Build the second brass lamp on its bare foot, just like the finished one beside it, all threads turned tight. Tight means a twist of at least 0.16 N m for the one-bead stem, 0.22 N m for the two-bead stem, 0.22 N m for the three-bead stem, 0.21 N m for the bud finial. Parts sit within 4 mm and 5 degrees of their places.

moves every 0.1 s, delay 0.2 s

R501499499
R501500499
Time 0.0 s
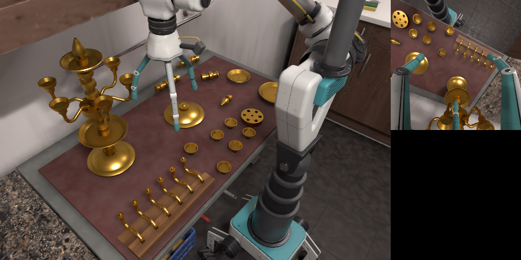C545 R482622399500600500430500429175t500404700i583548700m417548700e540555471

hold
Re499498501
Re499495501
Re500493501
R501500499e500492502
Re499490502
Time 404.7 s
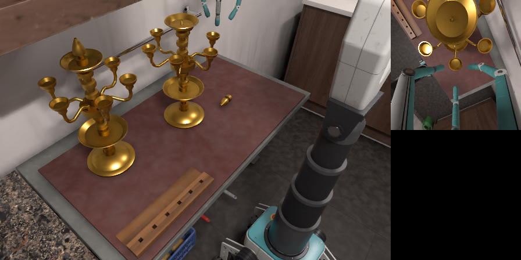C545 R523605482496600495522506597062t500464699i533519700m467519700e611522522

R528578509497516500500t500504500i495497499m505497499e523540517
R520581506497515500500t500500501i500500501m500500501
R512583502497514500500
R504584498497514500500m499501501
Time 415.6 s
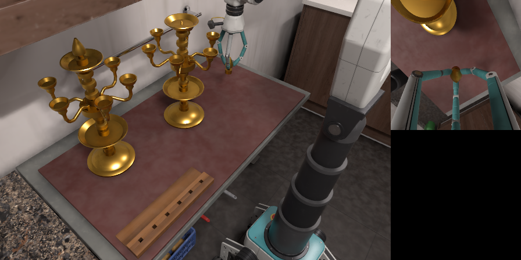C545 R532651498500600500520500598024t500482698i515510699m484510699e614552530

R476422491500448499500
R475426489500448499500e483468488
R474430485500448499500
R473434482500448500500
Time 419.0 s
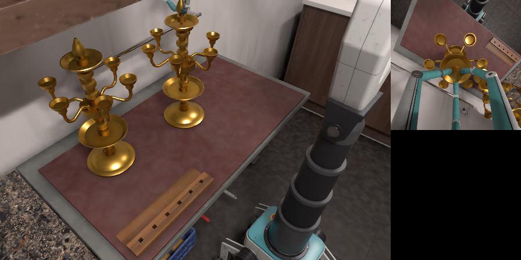C545 R489588467499600499440499420024t500482698i516509699m484510699e573529504

R500504498
R500502498
R500499498
hold
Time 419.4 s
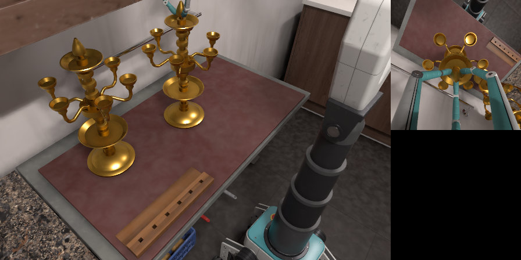C545 R489589467499600499440499420024t500482698i516509699m484510698e573530505

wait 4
R500499498500504500500
R500499498500524500500t500523492i468480484m531480485
R500498498500547499500t500520494i470482486m528482487
R500498498500566499500t500519494i472484487m526483488e502486496
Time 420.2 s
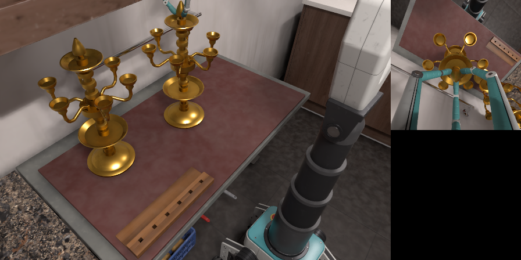C545 R489589467499600499438499422024t500482698i516509699m484510698e573531505

R500498498500573499500t500518495i473485488m525484489
R500498498501576499500t500517495i475485489m523485490e504481494
R500498498500576500500t500517495i476486489
R500498498500577500500t500516495i477487490m522486491e504481493
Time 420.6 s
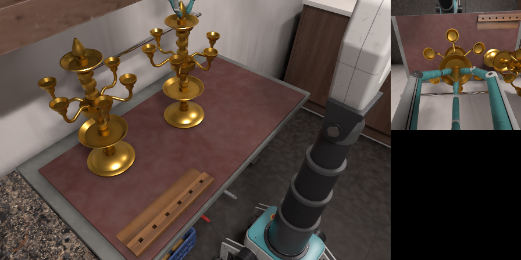C545 R489589467500600500400500491024t500481698i516509699m484509699e574526503

R501498498500577500500t500515495m521487491
R501498498500577500500t500515496i478488491m520487492
R500498498500576500500e503480491
R500498498500576500500
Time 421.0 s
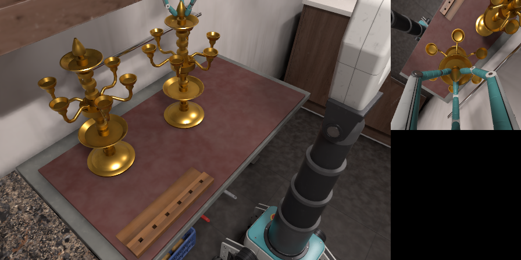C545 R489589467500600500421500562025t500481698i516509699m484509699e575521501

R501498498500576500500
R501498498500576500500t500514496i479488492m519488492e503478487
R500498498500572500500i480489492m518488493
R500498498500553500500t500513496i481489492
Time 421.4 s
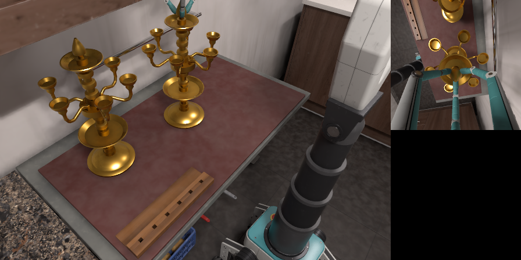C545 R489589467500600500495500600025t500481699i516509699m484509699e576514498

Rm517488493
hold
hold
hold
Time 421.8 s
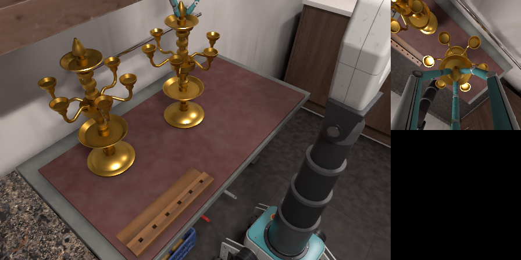C545 R489589467500600500549500587025t500481699i516509699m484509699e577509495

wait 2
Rt500510497i485492495m513491495
R500498498501501500500t500503499i495497498m505497498
Rt500499500i501500500m499500500
R500498498501497500500t500499500i501501500m499501500
R500499497500477500500t500498500i501501500m499501500
